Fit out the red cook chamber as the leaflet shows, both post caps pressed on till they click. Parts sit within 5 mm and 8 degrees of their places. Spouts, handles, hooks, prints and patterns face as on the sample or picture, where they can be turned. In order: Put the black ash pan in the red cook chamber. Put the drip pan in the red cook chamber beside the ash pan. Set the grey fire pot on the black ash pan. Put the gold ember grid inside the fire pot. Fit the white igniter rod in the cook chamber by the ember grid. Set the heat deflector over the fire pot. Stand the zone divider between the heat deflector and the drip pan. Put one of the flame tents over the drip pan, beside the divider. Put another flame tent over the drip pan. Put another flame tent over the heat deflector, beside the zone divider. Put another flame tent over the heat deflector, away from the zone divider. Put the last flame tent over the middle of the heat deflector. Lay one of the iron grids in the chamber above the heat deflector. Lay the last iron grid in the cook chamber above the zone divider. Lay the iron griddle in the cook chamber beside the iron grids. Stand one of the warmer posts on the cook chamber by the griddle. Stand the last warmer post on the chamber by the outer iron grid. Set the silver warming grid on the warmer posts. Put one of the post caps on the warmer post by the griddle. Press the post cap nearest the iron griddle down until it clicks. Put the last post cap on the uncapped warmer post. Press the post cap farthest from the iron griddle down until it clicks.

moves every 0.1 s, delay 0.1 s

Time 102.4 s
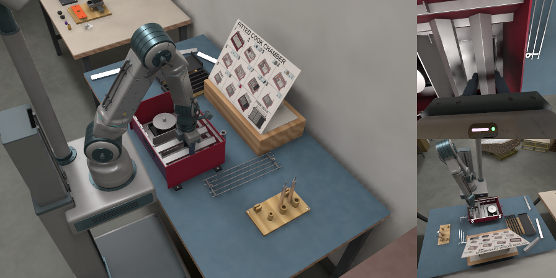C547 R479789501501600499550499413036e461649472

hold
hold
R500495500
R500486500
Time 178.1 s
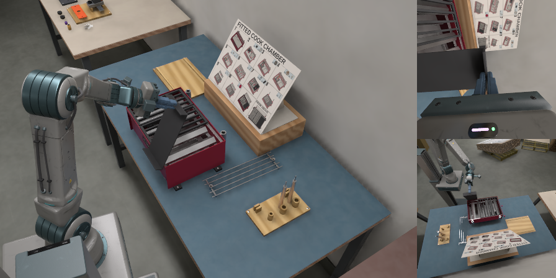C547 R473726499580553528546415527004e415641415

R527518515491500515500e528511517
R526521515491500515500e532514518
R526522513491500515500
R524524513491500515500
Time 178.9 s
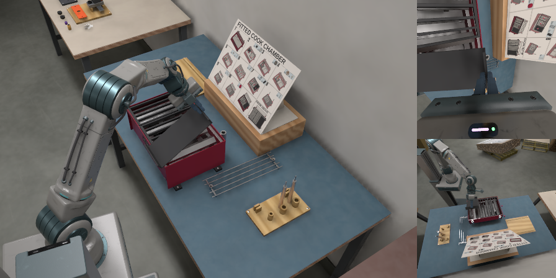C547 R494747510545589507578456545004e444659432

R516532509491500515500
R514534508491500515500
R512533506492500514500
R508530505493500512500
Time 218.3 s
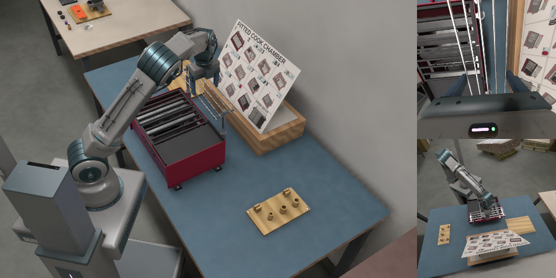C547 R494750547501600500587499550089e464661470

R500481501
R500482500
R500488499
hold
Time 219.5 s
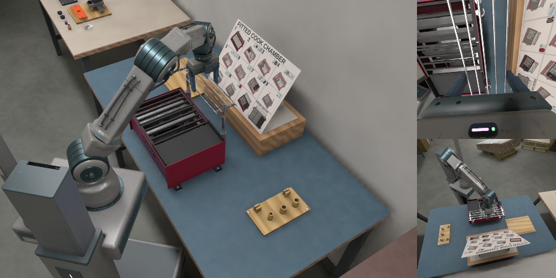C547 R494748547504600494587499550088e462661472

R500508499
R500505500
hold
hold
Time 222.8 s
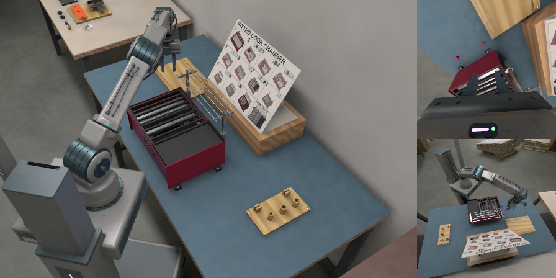C547 R453768591501597476600499502037e445691519

R497552503
R499553502
R499552501
R499550500e504527507
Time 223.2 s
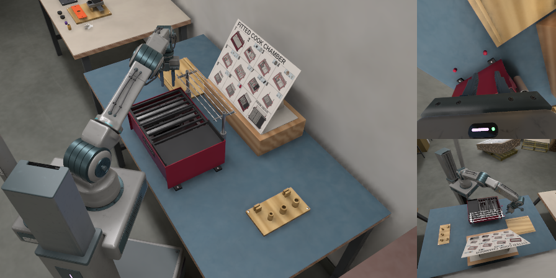C547 R452787592501597476600499500037e445703524

R501541499e505524505
R501530499
R500515500
hold
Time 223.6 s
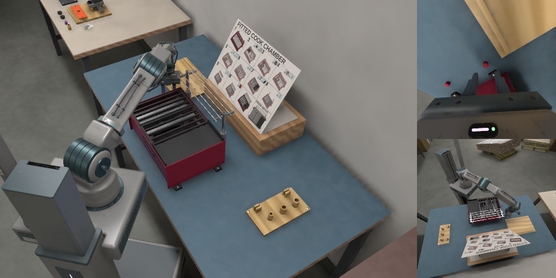C547 R452803591501597476600499500037e446711526

R500500500
hold
R500502500
R500510501
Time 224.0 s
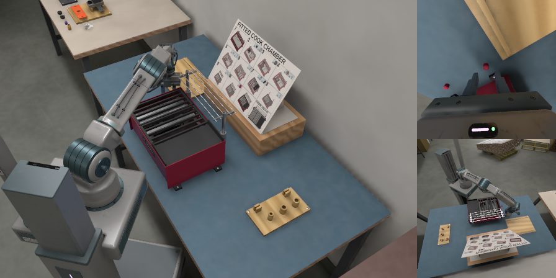C547 R452804591501597476600499500037e446711526

R500520501
R500522501
R500516500
R500508500
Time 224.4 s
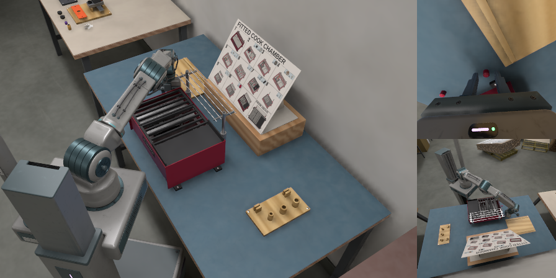C547 R452812592501597476600499500037e446716527

hold
hold
R500499500500500499463
hold
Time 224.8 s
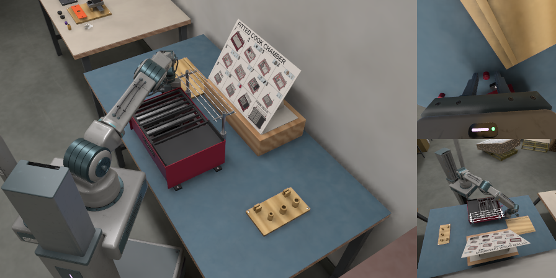C547 R452812592501597476600499500025e445717527

hold
hold
R500498500
R500487500
R499473500
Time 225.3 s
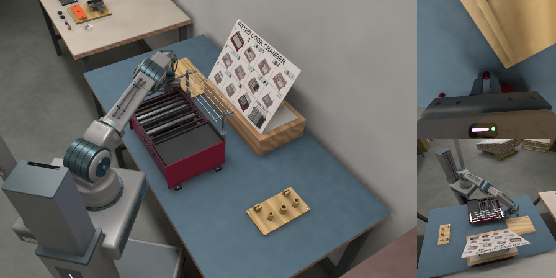C547 R452810592502597476600498500014e445715527

R499457499
R499447499
R500443500
R500443500e501473489
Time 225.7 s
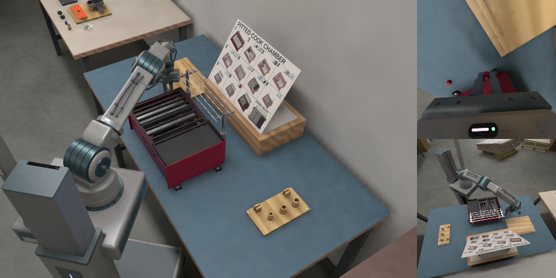C547 R452793592502597476600498500014e445702524

R501443498e501474489
R502443496
R504444492500503501500
R509447487500506500500
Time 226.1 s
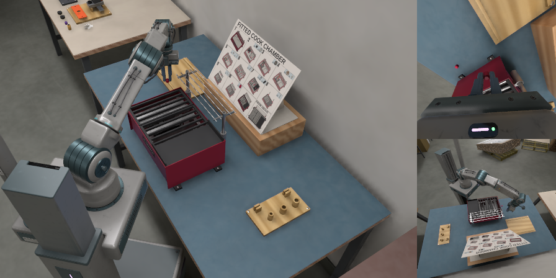C547 R452768591501597476600499500014e445690518

R516451480500508500500
R520456474500509500500
R526462468500511500500
R530469463499512500500
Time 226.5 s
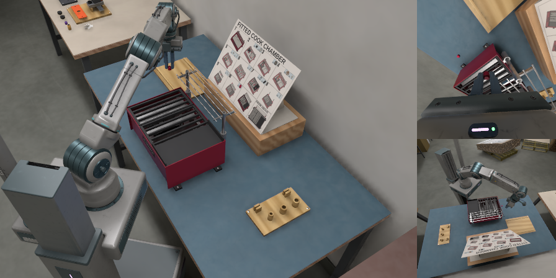C547 R459748581498597477599499488014e448676507

R533476460499513501500
R534481458499513501500e515478465
R535485457500514500500e514480465
R535488457500514500500
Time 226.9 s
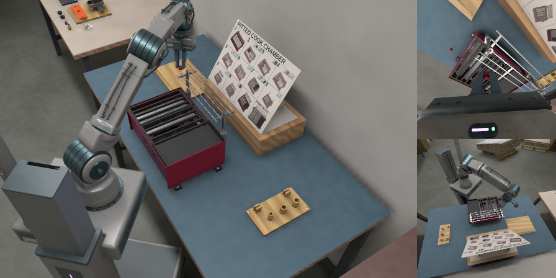C547 R473738564493597477595499469014e454666492

R535491457499514500500
R536494457499514500500
R536499456500513500500
R535502456500513500500
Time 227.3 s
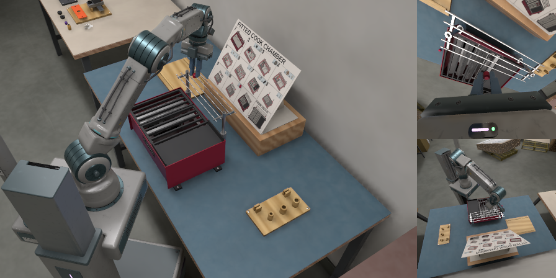C547 R488735545489597479586499450014e457660479

R535505456500512500500
R535507458500511500500
R535510457500510500500e512500478
R532512459499509500500e513502479
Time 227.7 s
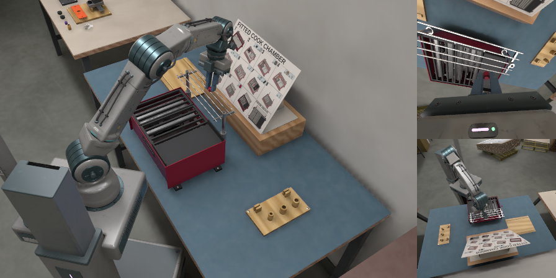C547 R503737527485597481576499435014e460658469

R524516470499506500500
R514517483500503500500
R506512493
hold
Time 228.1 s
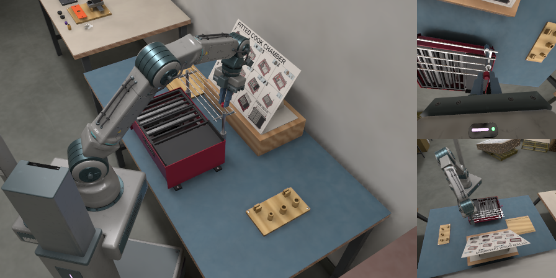C547 R512744516483597482571500430014e464660465

hold
hold
hold
hold
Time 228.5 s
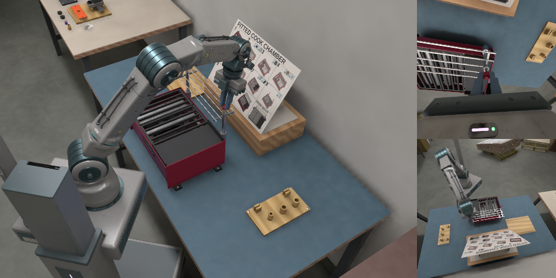C547 R512744515483597482571499430014e464660465

R500504500500500499500
R500509500
R500511500
R500510500
R500506500
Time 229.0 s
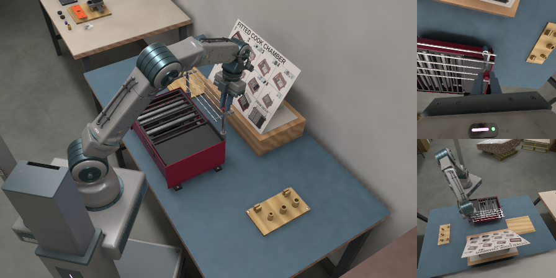C547 R512748515484597482571499430014e465661466

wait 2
R500501500
R501502500
hold
R500501500500500500513
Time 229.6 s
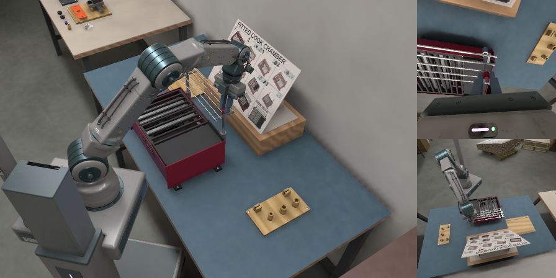C547 R512749515484597482571499430014e465661466

hold
R500501500
hold
R500499500
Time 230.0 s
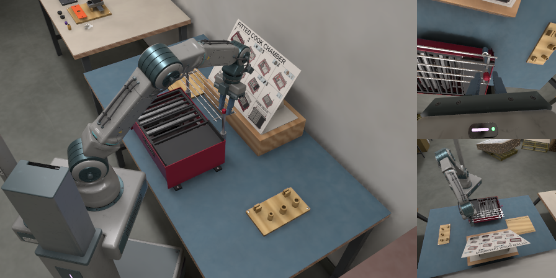C547 R512749515484597482571499430027e465661466

R500492500
R500485500500500499473
R499488500505500495500
R499497500510500491500
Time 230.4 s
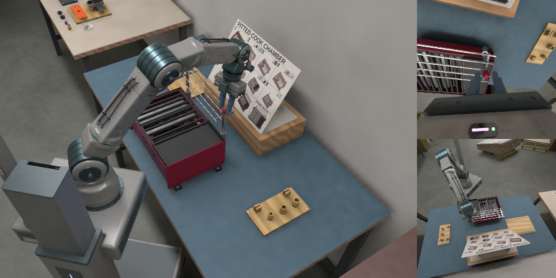C547 R513746515486597483571498430000e463658465

R499500500512500489500
R500501500511500490500
R500504500507500493500
R500506500
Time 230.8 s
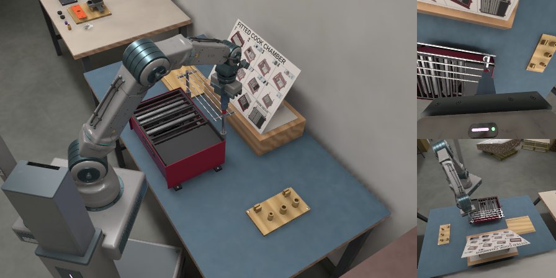C547 R512746515500600499571499429000e455652459

hold
R500502501
hold
R500502500
hold
R500505500
R500508500
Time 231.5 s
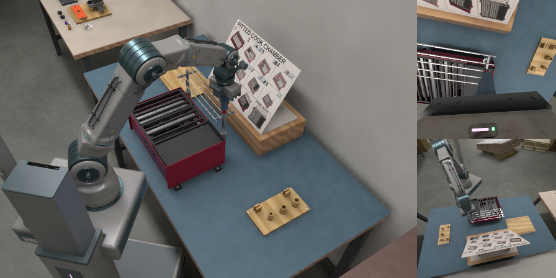C547 R512747515502600500571499429000e455652459

R500511500
R500515500
hold
hold
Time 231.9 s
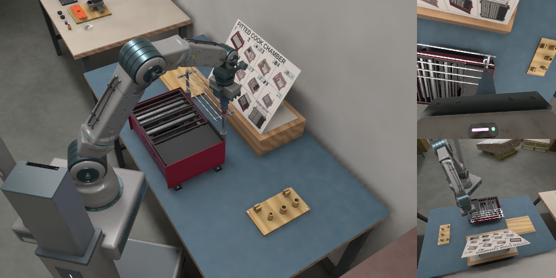C547 R513747515502600500571499429000e456652459

hold
R500507499
R500500499
R500494500
R499488501
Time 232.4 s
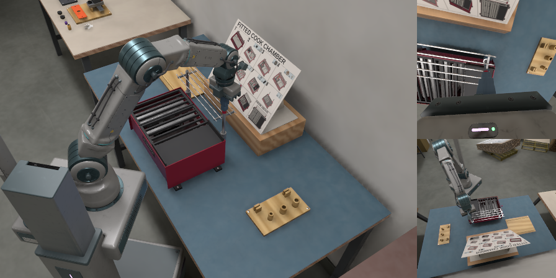C547 R513746515501600500571499429000e455652459

R495482503
R489481507500502500537
R475489516500506500500e488493503
R461500524500510500500
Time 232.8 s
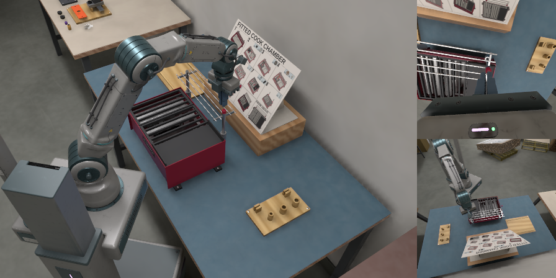C547 R509740517501600500569499428033e451649459

R454509529500513500500
R453511530500515500500
R453511529500517501500
R454511528500518501500
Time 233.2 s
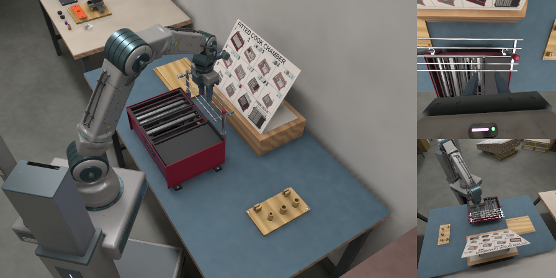C547 R490743530501600499553499415037e444647465

R455511528500519500500
R455511527500519500500
R456511527500519500500e492502516
R458511526500519500500
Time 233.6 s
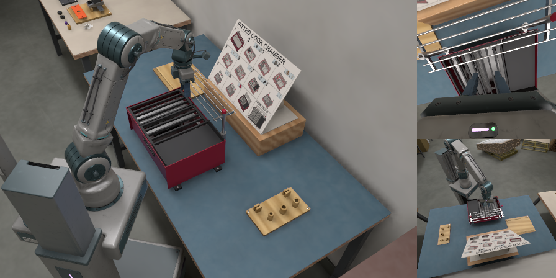C547 R468749543501600499525499403037e439647473

R459511526500520501500
R457511526501520501500
R457512527501519500500
R457512527500519500500
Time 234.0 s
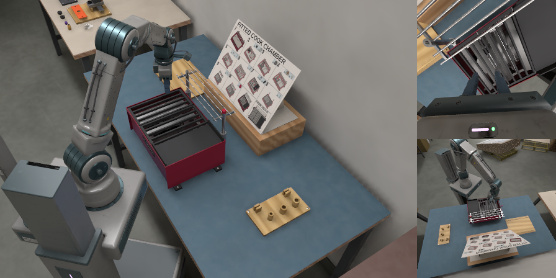C547 R452753553500600499499499400037e434649482

R456513528500519500500
R455515528500519500500
R457520526500518500500e488514528
R460527525501516500500
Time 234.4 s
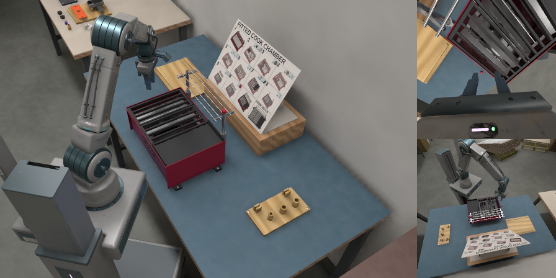C547 R433759565500600499472499404037e428654493

R466537521501514500500
R472543518500513500500
R481549512500510500500
R488553508501506500500
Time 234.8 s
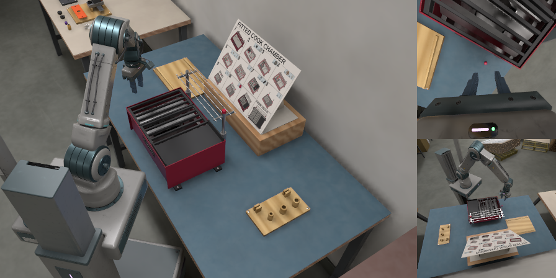C547 R420775574500600498453499412037e423664507

R494554503e501529526
R498552501
R500544500
R500532500
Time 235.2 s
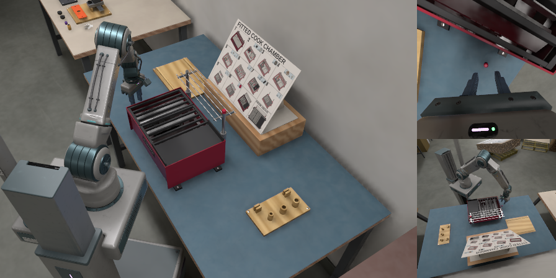C547 R418798575500600499450499413037e423676517

R500517500
hold
hold
hold
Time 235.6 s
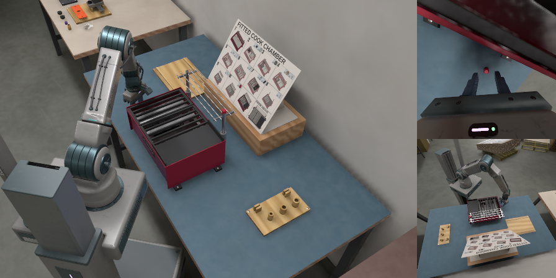C547 R418804575500600499450499413037e423678519

R500510500
R500520500
R500522500
R500516501
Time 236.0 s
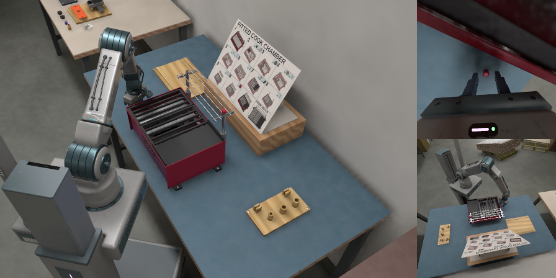C547 R418811575500600499450499413037e423682522

R500509500
hold
hold
R500500500500500500463
